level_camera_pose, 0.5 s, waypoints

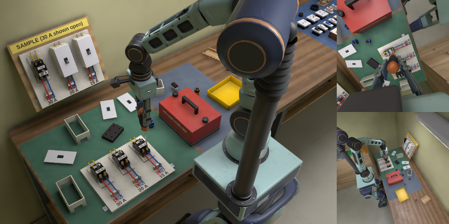R -77 898 862, 0 100 0, 48 0 -88, 32. Base. Camera 1920, 0 71 70, 100 -1 0
R481724466500600500548500412032 B500500500

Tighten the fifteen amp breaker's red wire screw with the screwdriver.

R481723466500600500549500413000
